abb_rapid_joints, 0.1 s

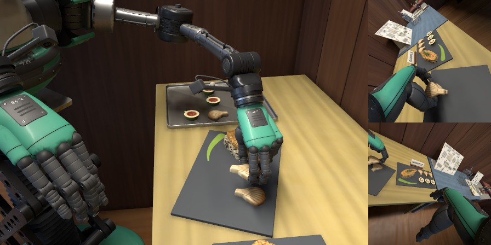R joints 84 63 -65 128 62 -87 61, 466 -183 226, 0 0 -100, 100 0 0, 96, tips 15 -12 123, 21 106 124, 4 106 125, -13 107 122, -28 104 102. L joints 80 41 -79 80 83 -52 -8, 613 131 80, -1 1 -100, -72 70 1, 39, tips 14 -19 124, 24 -73 125, 6 -73 125, -10 -43 55, -22 -42 51. Torso joints 257. Base. Camera 773 -359 504, -47 72 -51, 85 52 -4
T_ROB_R: MoveAbsJ [84.4,63.2,-65.0,128.0,61.7,-87.1,60.8], vmax, fine, tool0;
T_ROB_R: g_MoveTo 96.0;
T_ROB_R: Set_thumb [15.0,-12.0,123.1];
T_ROB_R: Set_index [21.1,105.6,124.2];
T_ROB_R: Set_middle [4.0,106.3,125.3];
T_ROB_R: Set_ring [-12.5,106.7,121.6];
T_ROB_R: Set_little [-28.1,104.3,102.2];
T_ROB_L: MoveAbsJ [79.8,41.1,-78.9,79.9,82.6,-51.7,-8.0], vmax, fine, tool0;
T_ROB_L: g_MoveTo 39.2;
T_ROB_L: Set_thumb [14.3,-19.1,123.8];
T_ROB_L: Set_index [23.9,-73.1,125.2];
T_ROB_L: Set_middle [5.9,-73.4,125.4];
T_ROB_L: Set_ring [-9.8,-42.8,55.5];
T_ROB_L: Set_little [-21.7,-41.8,50.6];
Set_torso [257.3];
Set_base [0.0,0.0,0.0];

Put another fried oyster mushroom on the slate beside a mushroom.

T_ROB_R: MoveAbsJ [84.3,63.3,-65.0,128.0,61.7,-87.0,60.8], vmax, fine, tool0;
T_ROB_L: MoveAbsJ [79.6,31.7,-79.6,70.6,81.7,-50.2,-9.8], vmax, fine, tool0;
T_ROB_L: g_MoveTo 24.5;
T_ROB_L: Set_thumb [14.6,-29.1,122.0];
T_ROB_L: Set_index [22.8,-67.8,124.4];
T_ROB_L: Set_middle [5.9,-69.3,123.9];
T_ROB_L: Set_ring [-10.0,-42.6,55.6];
T_ROB_L: Set_little [-21.3,-41.8,50.6];
